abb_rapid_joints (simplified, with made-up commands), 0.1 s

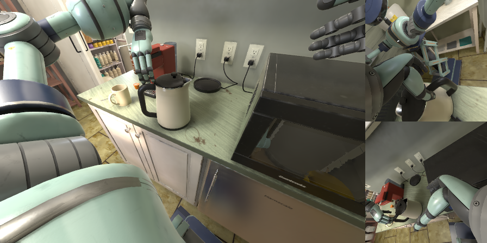R joints 100 27 -45 122 -93 90 -44, 383 36 399, -8 87 -48, 92 -12 -38, 96, tips 15 -12 123, 21 106 124, 4 106 125, -13 107 122. L joints 146 71 -134 88 143 -116 -113, 378 435 228, 4 -6 -100, 72 69 -1, 62, tips 15 -8 124, 21 -85 125, 4 -85 125, -12 -86 122. Torso joints 383. Camera 113 51 417, 57 46 -68, 63 -78 -1
T_ROB_R: MoveAbsJ [99.8,27.5,-44.6,122.3,-93.5,90.2,-44.0], v10, fine, tool0;
T_ROB_R: g_MoveTo 96.0;
T_ROB_R: Set_thumb [14.9,-12.0,123.1];
T_ROB_R: Set_index [21.1,105.6,124.2];
T_ROB_R: Set_middle [3.9,106.3,125.3];
T_ROB_R: Set_ring [-12.6,106.7,121.6];
T_ROB_L: MoveAbsJ [146.4,70.9,-133.5,88.3,142.5,-115.7,-113.4], v10, fine, tool0;
T_ROB_L: g_MoveTo 62.1;
T_ROB_L: Set_thumb [15.0,-7.8,124.4];
T_ROB_L: Set_index [21.4,-85.0,125.5];
T_ROB_L: Set_middle [3.5,-84.9,125.4];
T_ROB_L: Set_ring [-12.1,-86.1,121.6];
Set_torso [383.4];

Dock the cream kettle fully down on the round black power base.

T_ROB_R: MoveAbsJ [99.8,27.5,-44.6,122.2,-93.4,90.2,-44.1], v10, fine, tool0;
T_ROB_L: MoveAbsJ [143.3,75.4,-126.2,86.9,144.7,-112.8,-106.5], v300, fine, tool0;
T_ROB_L: g_MoveTo 62.2;
T_ROB_L: Set_thumb [15.4,-7.6,124.4];
T_ROB_L: Set_index [21.4,-85.2,125.5];
T_ROB_L: Set_middle [3.6,-85.0,125.4];
T_ROB_L: Set_ring [-12.1,-86.3,121.6];
Set_torso [382.2];
